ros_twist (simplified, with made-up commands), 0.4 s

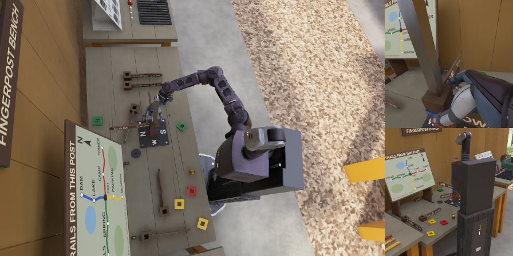R 462 -208 162, -25 71 -66, 94 35 2, 63, tips 14 1 104, 21 77 106, 5 77 106, -8 35 48, -18 34 43. Base. Camera 400 272 1303, -13 -39 -91, -97 -15 20

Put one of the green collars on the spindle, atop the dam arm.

twist: {linear: {x: 0.001, y: 0.001, z: 0.000}, angular: {x: 0.00, y: 0.00, z: 0.00}}
gripper: {position: 0.065}
thumb: {thumb_x: -0.002, thumb_y: 0.011, thumb_z: 0.001}
index: {index_x: -0.001, index_y: -0.016, index_z: 0.000}
middle: {middle_x: 0.000, middle_y: -0.015, middle_z: 0.000}
ring: {ring_x: 0.000, ring_y: 0.001, ring_z: 0.005}
little: {little_x: 0.002, little_y: -0.002, little_z: 0.009}
cmd_vel: {linear: {x: 0.000, y: 0.000}, angular: {z: 0.000}}
